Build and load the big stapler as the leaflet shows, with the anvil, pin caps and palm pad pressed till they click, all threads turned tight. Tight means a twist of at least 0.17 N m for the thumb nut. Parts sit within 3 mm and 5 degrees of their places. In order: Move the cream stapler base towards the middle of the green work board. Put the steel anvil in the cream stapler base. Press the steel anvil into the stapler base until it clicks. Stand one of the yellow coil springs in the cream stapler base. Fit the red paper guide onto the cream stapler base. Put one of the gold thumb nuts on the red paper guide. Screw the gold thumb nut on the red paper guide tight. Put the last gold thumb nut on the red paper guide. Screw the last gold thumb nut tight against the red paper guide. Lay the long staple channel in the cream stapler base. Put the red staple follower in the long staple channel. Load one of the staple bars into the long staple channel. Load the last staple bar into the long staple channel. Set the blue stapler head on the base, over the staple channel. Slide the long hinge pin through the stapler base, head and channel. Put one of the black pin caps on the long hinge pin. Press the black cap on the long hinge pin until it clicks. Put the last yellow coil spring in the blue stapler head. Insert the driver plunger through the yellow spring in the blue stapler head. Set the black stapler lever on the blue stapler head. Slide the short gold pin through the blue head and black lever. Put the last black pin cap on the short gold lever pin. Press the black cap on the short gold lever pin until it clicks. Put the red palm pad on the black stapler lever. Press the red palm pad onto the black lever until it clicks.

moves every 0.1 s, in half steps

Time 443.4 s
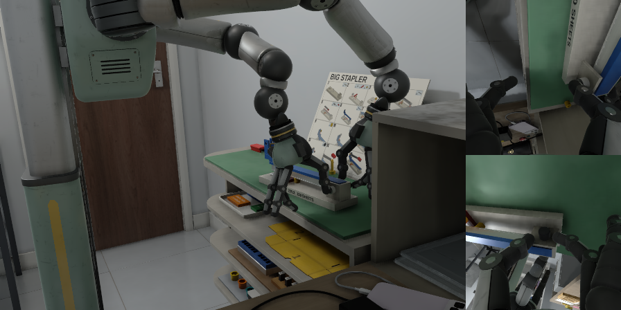C515 R567585515461592505552526419025t500478645i523589640m500521647r477589640e541476473 L540590502532594488588475540073t500546645i523398629m500455646r477398629e507503581

R477434441i500510492r500507494
R464428416i500506495r500505496
R455426407i500503497r500505496
R459434417i500502498
R465444430r500504496 L497496502
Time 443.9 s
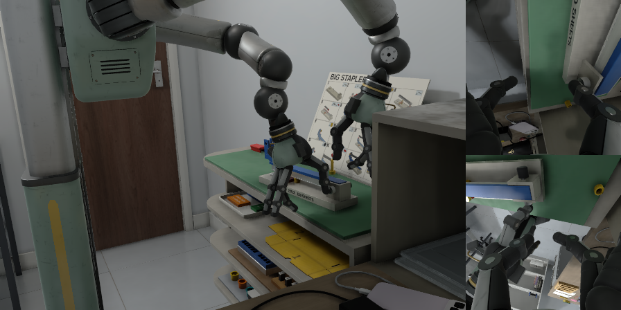C515 R560568496461592505552526418026t500477645i523601630m500521647r477598633e536460447 L540590502532594488588475540073t500546645i523398629m500455646r477398629e507503581

R473458448i500501499r500504497 L494482502
R480470466r500504497 L493464500
R489484483 L494442499498498504500e509460499
Rr500502499 L503426501496494508500e512438504
L524426515492492513500e509440518
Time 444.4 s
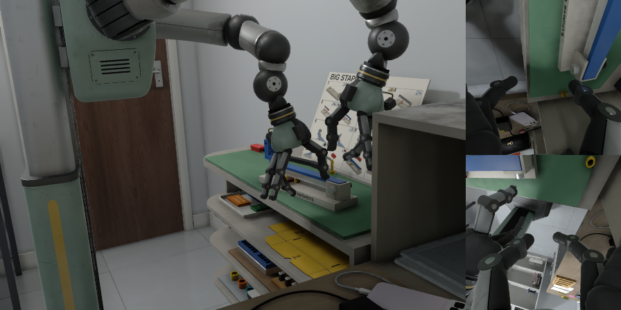C515 R556560485461592505552527419026t500477645i523602629m500521647r477598633e532456438 L539579502530594487588478542073t500546645i523398629m500455646r477398629e509495582

L549434530489490517500e507436532
Rr500506495 L569464543489490517500e502462532
Rr500507494 L577494547489488517500e500492522
Rr500508493 L559528538491490516500
Rr500506494 L539546527495494511500
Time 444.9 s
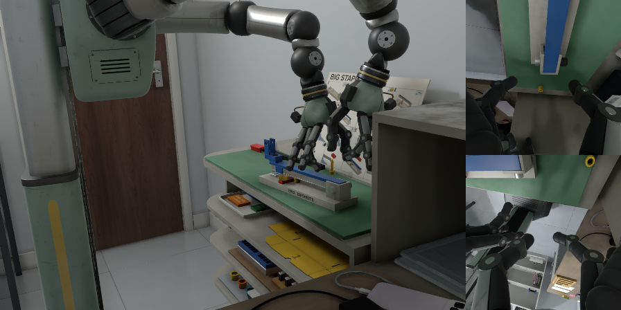C515 R556560485461592505551526418026t500477645i523602629m500521647r477598633e532456438 L555572510518596481586494551073t500546645i523398629m500455646r477398629e509488588

Rr500507493 L516546513496496505500e496538498
R499498498499498498500 L503534505e496534498
Rr500510491 L498516501
hold
Rr500511489 L496500501500500500500
